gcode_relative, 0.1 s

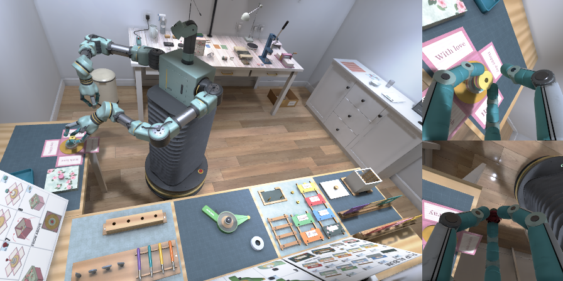R 429 -324 109, 0 0 -100, -71 70 0, 14, tips 0 -13 147, 14 8 146, -14 8 146. L 638 -168 117, 71 -39 -58, 51 -28 81, 28, tips 0 22 147, 19 -11 147, -19 -11 147. Base. Camera 872 694 987, -62 -31 -72, -61 77 19

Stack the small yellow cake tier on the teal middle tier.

T1 G91 G1 X0.0 Y0.0 Z0.0 A0.0 B0.0 C0.0 S0.1
T2 G91 G1 X1.0 Y-8.0 Z-2.2 A0.0 B0.2 C-1.0 S13.0
